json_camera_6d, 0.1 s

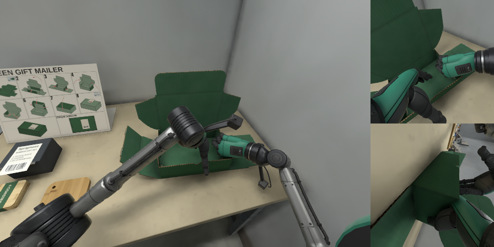R 143 71 594, -9 -28 96, -99 7 -8, 0, tips 14 39 125, 23 52 126, 6 52 124, -10 43 56, -22 42 51. L 63 109 476, 24 83 50, -2 52 -85, 96, tips 15 12 123, 21 -103 125, 4 -106 125, -13 -106 122, -28 -102 104. Base. Head -10 38. Camera 503, 1 -74 -68
{"right": {"position": [0.143, 0.071, 0.594], "rotation": [0.045, 0.959, 0.281, -0.995, 0.069, -0.076], "gripper": 0.000, "thumb": [0.014, 0.039, 0.125], "index": [0.023, 0.052, 0.126], "middle": [0.006, 0.052, 0.124], "ring": [-0.010, 0.043, 0.056], "little": [-0.022, 0.042, 0.051]}, "left": {"position": [0.063, 0.109, 0.476], "rotation": [0.972, -0.193, -0.136, -0.016, 0.520, -0.854], "gripper": 0.096, "thumb": [0.015, 0.012, 0.123], "index": [0.021, -0.103, 0.125], "middle": [0.004, -0.106, 0.125], "ring": [-0.013, -0.106, 0.122], "little": [-0.028, -0.102, 0.104]}, "base": [0.000, 0.000, 0.000], "head": [-0.173, 0.669]}

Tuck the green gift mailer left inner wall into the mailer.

{"right": {"position": [0.143, 0.077, 0.601], "rotation": [0.044, 0.949, 0.314, -0.994, 0.074, -0.083], "gripper": 0.000, "thumb": [0.018, 0.066, 0.113], "index": [0.020, 0.039, 0.120], "middle": [0.005, 0.043, 0.119], "ring": [-0.010, 0.043, 0.056], "little": [-0.021, 0.042, 0.051]}, "left": {"position": [0.055, 0.101, 0.477], "rotation": [0.975, -0.124, -0.185, -0.087, 0.553, -0.829], "gripper": 0.082, "thumb": [0.015, -0.002, 0.124], "index": [0.021, -0.094, 0.125], "middle": [0.004, -0.096, 0.125], "ring": [-0.013, -0.097, 0.122], "little": [-0.027, -0.093, 0.108]}, "base": [0.000, 0.000, 0.000], "head": [-0.175, 0.669]}
